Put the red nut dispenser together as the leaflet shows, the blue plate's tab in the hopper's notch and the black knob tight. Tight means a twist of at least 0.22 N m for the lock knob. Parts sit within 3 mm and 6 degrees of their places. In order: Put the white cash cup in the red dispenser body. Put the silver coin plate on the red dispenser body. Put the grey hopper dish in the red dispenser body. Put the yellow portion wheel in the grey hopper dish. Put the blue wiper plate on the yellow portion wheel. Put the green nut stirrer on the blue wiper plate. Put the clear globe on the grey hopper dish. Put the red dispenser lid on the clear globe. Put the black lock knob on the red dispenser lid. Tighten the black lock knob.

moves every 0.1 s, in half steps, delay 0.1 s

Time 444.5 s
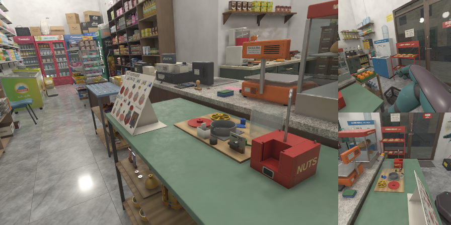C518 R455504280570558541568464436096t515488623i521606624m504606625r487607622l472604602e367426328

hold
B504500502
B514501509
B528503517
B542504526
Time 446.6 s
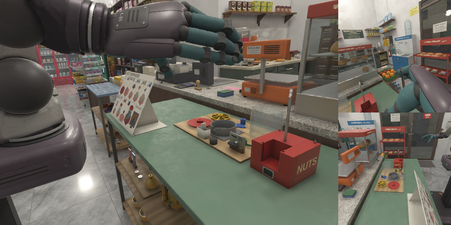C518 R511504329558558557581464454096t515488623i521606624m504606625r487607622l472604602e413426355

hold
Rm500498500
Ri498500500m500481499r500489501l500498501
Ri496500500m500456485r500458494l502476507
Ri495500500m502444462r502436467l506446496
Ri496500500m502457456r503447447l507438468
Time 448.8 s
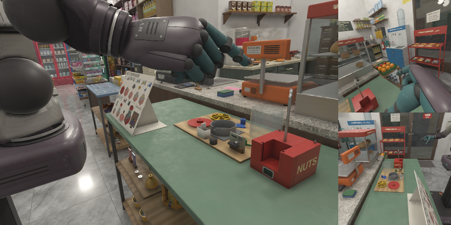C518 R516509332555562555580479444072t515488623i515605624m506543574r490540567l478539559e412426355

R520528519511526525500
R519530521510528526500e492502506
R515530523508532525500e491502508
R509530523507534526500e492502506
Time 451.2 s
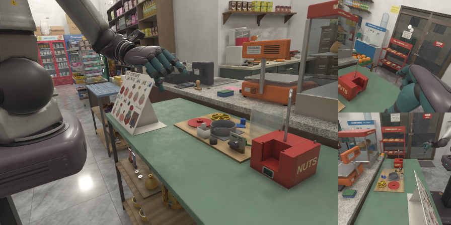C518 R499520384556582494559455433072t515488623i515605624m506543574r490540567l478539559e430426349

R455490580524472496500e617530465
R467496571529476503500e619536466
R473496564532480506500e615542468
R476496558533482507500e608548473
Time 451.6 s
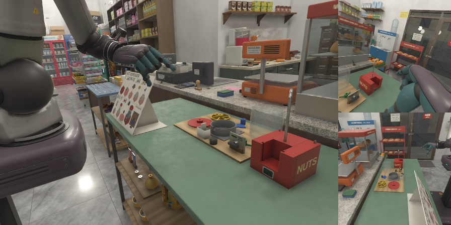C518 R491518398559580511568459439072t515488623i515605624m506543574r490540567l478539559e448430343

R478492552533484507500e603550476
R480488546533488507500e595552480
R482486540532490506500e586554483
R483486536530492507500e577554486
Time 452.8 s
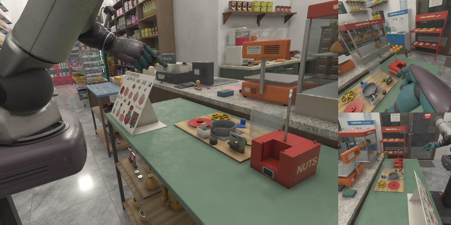C518 R483512417547569555579495439072t515488623i515605624m506543574r490540567l478539559e483453336

R497494503509500502500e514514499
hold
hold
R498498499
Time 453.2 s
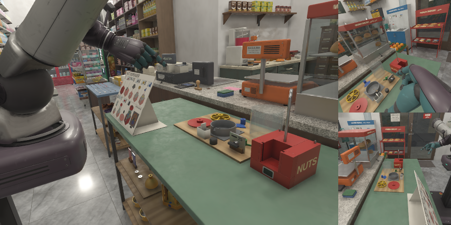C518 R483511418546567558579500438072t515488623i515605624m506543574r490540567l478539559e486456336

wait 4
R497498497
R497498495
hold
hold
hold
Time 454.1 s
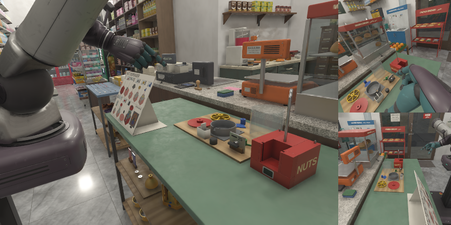C518 R483511418546567559579500438072t515488623i515605624m506543574r490540567l478539559e486456336

hold
R518512512497506503500t500510501i500485501e480476509
R540526528494512508500t500512501i500483501e457452524
R567542548490522512500t500513501i500485501e451442553
R585552560487528515500t500512500i500487500e481470580
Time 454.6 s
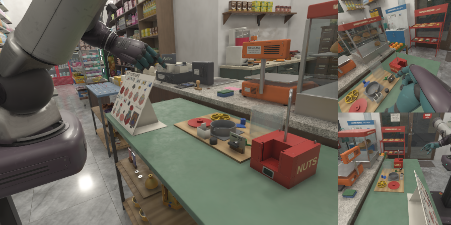C518 R485513420546568556577500436058t515496624i515593625m506543574r490540567l478539559e484453337

R599560566486534517500t500513500i500486500e516508599
R606566570486534517500t500513500i500488500e543540608
R609570569486536517500t500512500i500488500e553560609
R604576568486534517500t500511500i500489500e543560611
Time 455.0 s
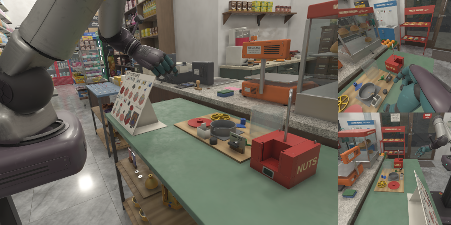C518 R500522430548576543565502424035t515510624i515577625m506543574r490540567l478539559e483451351

R592590561487530515500t500509500i500495500e533558605
R576606550488522511500t500509500i500495500
R556622536t500501499i500496499r500500499
R541634523497506503500t501509498i501486497m500500498r500500498l501500498
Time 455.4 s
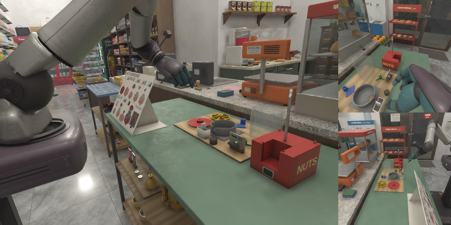C518 R516536440547583529551501414019t515522624i516569625m506543574r490540567l478539559e490460368

R532638518t500502500i500498500m500500501r500500499l501500500
R528634516t501512498i501491498m500500499r500501498l501500499e533588545
R525612513t499500501i499507502m500500502r500500501l500500501e526578537
R521586509i499505501e520562527
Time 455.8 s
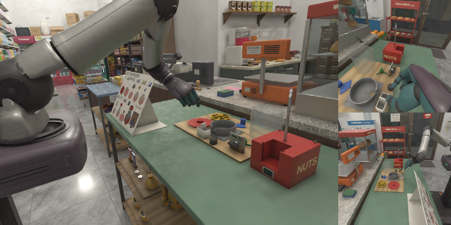C518 R522558444547584526549500413009t516528624i516561624m506543574r490540565l479539559e495473378

R513550503
hold
hold
hold
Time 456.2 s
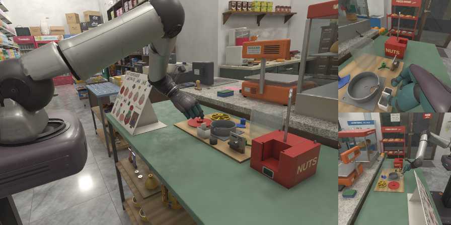C518 R525569445547584526549500413012t515528624i515566625m506543575r490540566l478539559e498481381

hold
R506514502500502500500
R511530506t500501500i500499500
R516542508t501506499i501494499m500500499r500500499
R518544510501502498500t500504500i500497500r500501500
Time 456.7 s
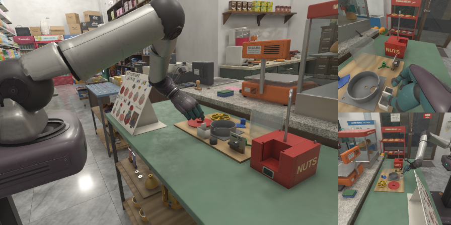C518 R526571446547584526548500412012t515528624i515566625m506543575r490540566l478539559e498483382

R518538507t501508498i501493498r500500499l500500499
R513534506t500502501i500498501r500500501l501500500
R510520503t500502501i500497501
R506510499500500500500
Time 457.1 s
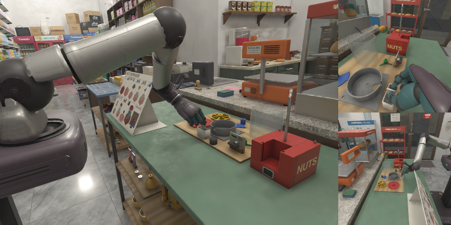C518 R529578447548584526547500412002t516534623i516559624m506543574r490540566l478539559e499488385

R501502498t499504500i500494500
Rt499505500i500493500
Rt500506500i501493500
Rt500505500i501495499
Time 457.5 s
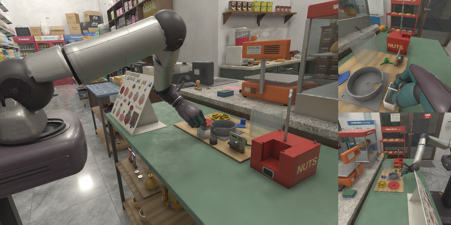C518 R530579448548584526547500412000t515537625i516556626m506543574r490540566l479539559e499489385

Rt500504499i501494498
Rt501512495i502487495m500500498r500500498l500501499
Rt502521491i503481492m500500497r500500497l500500497
R500496497t503525489i504481491m500500497
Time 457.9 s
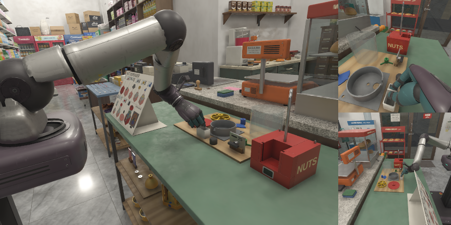C518 R530579448548584526547500412000t515537625i517551625m506543574r490540566l479539559e499489385

R500486497m500500497r500500497l501500497
R500474497t504523491i503480491m500500497r500500497
R500454497t504521491m500500497l501501498
R500442497t505521491m500500497r500500497l500500498
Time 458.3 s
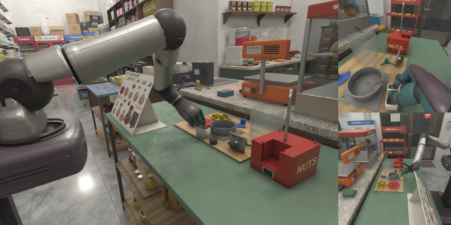C518 R530578448548584526547500412000t514539624i517552626m506543570r490540562l479539556e499488385

R500440497
R498446499i504479490m500500497r500501497l500500498
R498464499
Rm500500497r500501498l500501498
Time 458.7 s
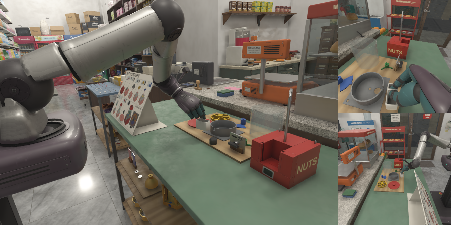C518 R530569448548584526547500412000t514539624i517552626m506544566r490540559l479539554e497482383

R500492497
R500496497m500501498r500501498l500501499
hold
hold
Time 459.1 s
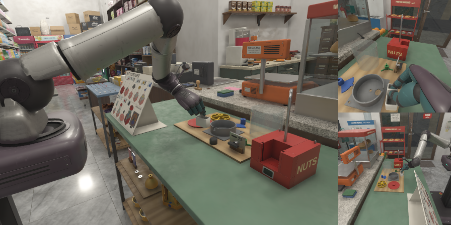C518 R530567448548584526547500412000t514539624i517552626m506544563r490541557l478541552e497481382

R508492475500502500500m500501500r499501499l500501499e508498478
R516486449502506501500
R530476413503510503500
R538470391505512504500
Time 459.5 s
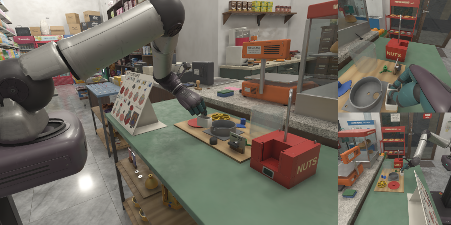C518 R531566443548584525546500411000t514539624i517552626m506545563r490542556l478542551e498480380

R542466377505512504500
R545464371505514504500
R544464368505514504500e492458387
R546464366503516505500e487460388
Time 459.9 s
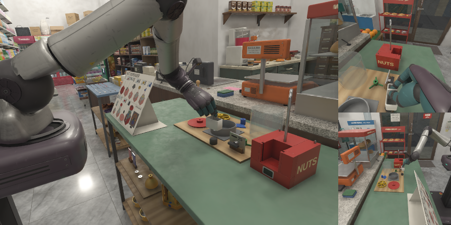C518 R538561424548584524539504408000t514539624i517552626m506545563r490542556l478542551e499473364

R546464366502516504500t506521492r500501500e480462390
R546464366503514503500e472462396
R547466371503514503500e466464399
R553468373505514504500e466470407
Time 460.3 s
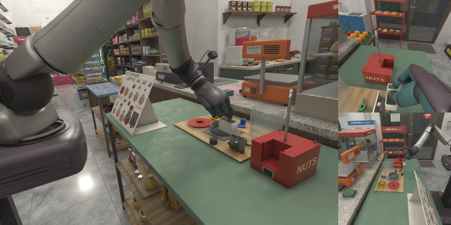C518 R546555403548585522532506405000t514539624i517552626m506545563r490543556l478542551e496466346

R570474384503512503500e474486421
R590482401503510503500
R609494424
R614502447
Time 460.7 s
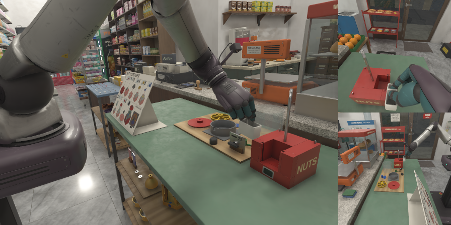C518 R558551385548586520525509404000t514539624i517552626m506545563r490543556l478542551e491463332

R596512465
R566518480
R536514488
R515508494
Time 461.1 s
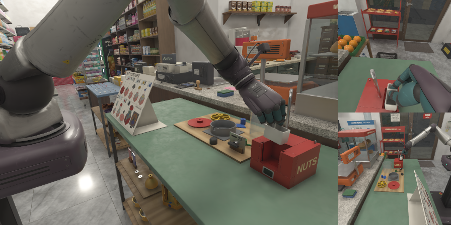C518 R573553379547586520524509403000t514539624i517552626m506545563r490543556l478542551e494468330

hold
hold
Rt507522491i504480491
hold
hold
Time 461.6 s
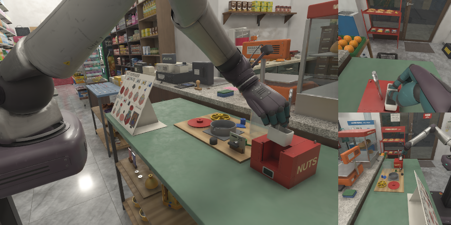C518 R574554378548586520524509403000t514539624i517552626m506545563r490543556l478542551e495469330

R497498500
R496498502
hold
hold
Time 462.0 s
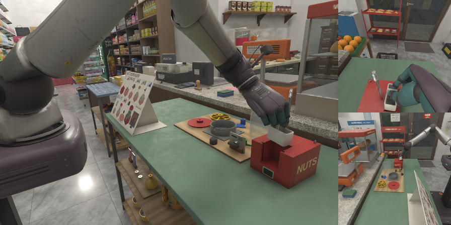C518 R574554379548586520524509403000t515539624i517552626m506545563r490543556l478542551e495469330

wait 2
R500500500500498500500
R502502501500496500500
R502504501500494500500
R502506501498492499500
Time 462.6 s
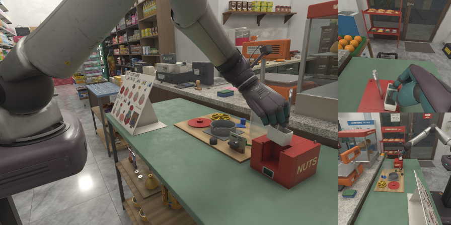C518 R574554379547586520525509404000t515539624i517552626m506545563r490543556l478542551e495470330

R502506501498492499500
R502506501498492499500
R500506500499494502500
R501508498
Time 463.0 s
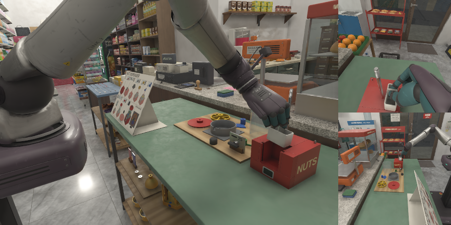C518 R575555379547586522529508405000t515539624i517552626m506545563r490543556l478542551e495470330

R500508497500498500500
R500506497498500499500
R498504499497500497500
R497502500495500496500
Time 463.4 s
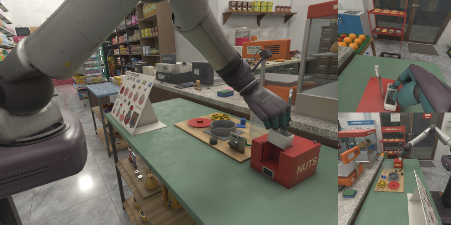C518 R575557379546586522531508405000t515539624i517552626m506545563r490543556l478542551e495471330

R497500503494500495500
R496500505493500496500
R496500505491500495500
R495502506491500495500
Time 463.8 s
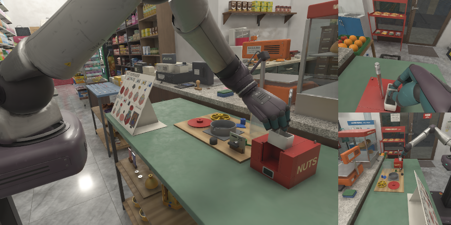C518 R575557379548586520531504405000t515539624i517552626m506545563r490543556l478542551e496471332

R493504505493500496500
R495508503495500496500
R495510503495500496500
R496510502
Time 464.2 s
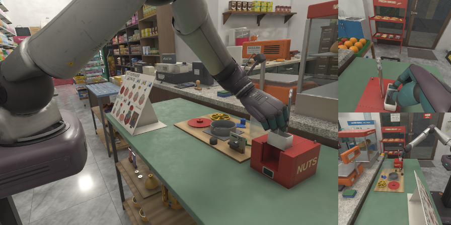C518 R575558380550585516531500405000t515539624i517552626m506545563r490543556l478542551e497471334

hold
hold
hold
R498518499
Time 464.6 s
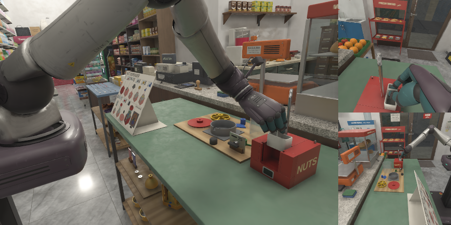C518 R575560380551585515531498405000t515539624i517552626m506545563r490543556l478542551e497472335

R498536499e514528499
R498556499501500498500
R497562497
R497552497
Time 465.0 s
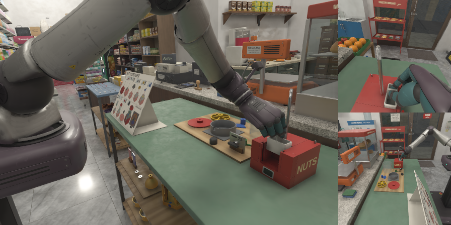C518 R575564380551585515531498405000t515539624i517552626m506545563r490543556l478542551e499475335

R496538499
R497524500
R497516500t505517493i503485494
Rt502506498i501495498
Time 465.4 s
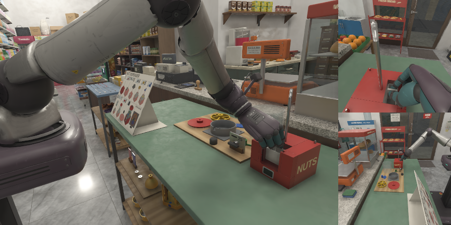C518 R574572380551585515531498405000t515539624i517552626m506545563r490543556l478542551e501479336

Rt500499500i499501500
Rt499496500i498503500
R498498499t500495500i499504500
Rt500492500i499509499m500498503r500498504l500498504
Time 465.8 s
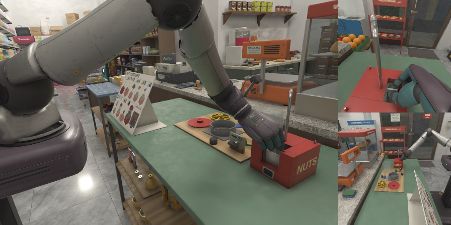C518 R574573380551585515531498405000t515537624i516554626m506545563r490543556l478542551e501480336

Rt500495500i499507499m500499504r500499504l500499503
Rt500498500i499505500m500499507r500498507l501498506
Rm500500504
R496486499r500500504l500500503
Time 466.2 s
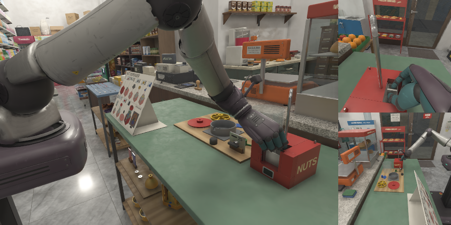C518 R575573380551585515531498405004t515533624i516560625m506544567r490541560l478540554e501480336

R491466498m500500502r500500502l500500502
R477446494m500500502r500500502l500500502
R456434490501498498500m500500502l501499502
R434440505502494494500t500488500i500512500m500500502
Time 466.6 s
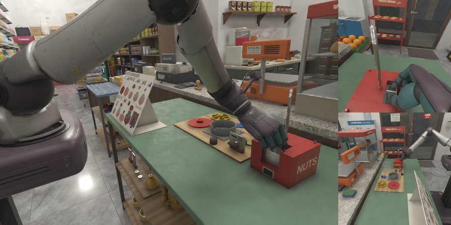C518 R574569380551585515531498405006t515532624i516562626m506544571r490541564l478539558e500477335

R418460533506488487500t500476500i500523500m500500502r500500501e475458492
R409484570509484479500m500500502e491480514
R408500593513480475500m500500502e506500531
R410508605515478473500e516512547
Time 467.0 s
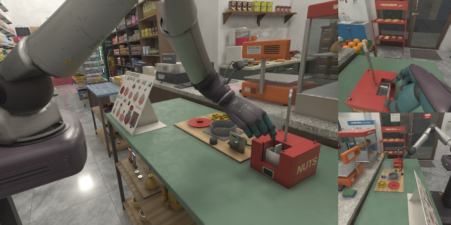C518 R562562384555581520536499407034t515513625i515581626m506544573r490541566l479539559e495469334

R411512608516478472500e522522558
R424532598515480476500
R443562578512484482500
R468582551507490488500
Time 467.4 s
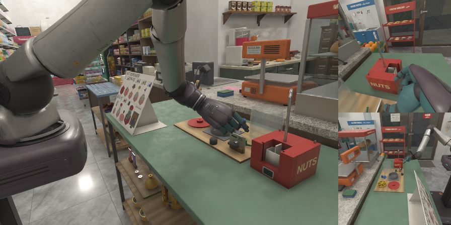C518 R548563401564570533547500411041t515508624i515585626m506544574r490541566l479539559e499472342

R487580528
R495560512
R499534502501498498500
hold
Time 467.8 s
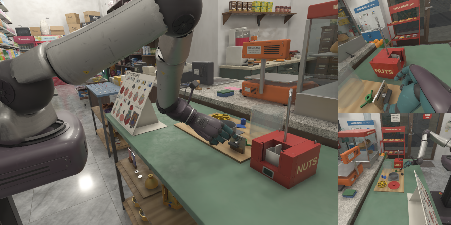C518 R545575408566565538550500414041t515508624i515585626m506544574r490541566l479539559e504483350

hold
R498500499
hold
R500500500
R507512504
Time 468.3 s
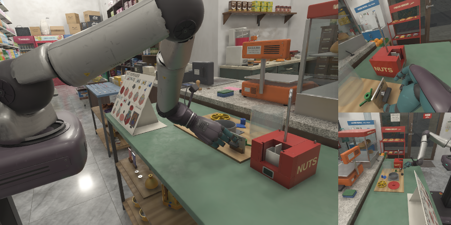C518 R545577408566565539551500414041t515508624i515585626m506544574r490541566l479539559e504484351

R515524510t500505500i500496500
R523534513t500509500i500494500m500500499
R524536515t500505500i500496500m499500500
R524532512t500509499i500493499m500500499r500500499e511538512
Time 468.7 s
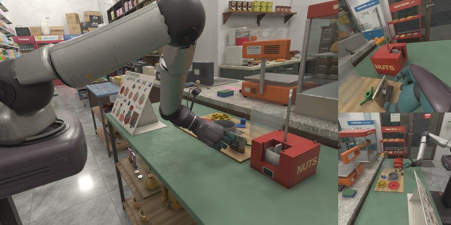C518 R548581410565565539551500414034t515514624i515580626m506544574r490541566l479539559e505487352

R518528510501500498500t501516498i501485498m500500497r500500497l500500498
R513518506t500503500i500495500m500500501r500499500l500501500
R505510504500500500500t500497501i500500501m500500501r500500501l500500501
Rt500508499i500489498m500500501r500500501l501500500
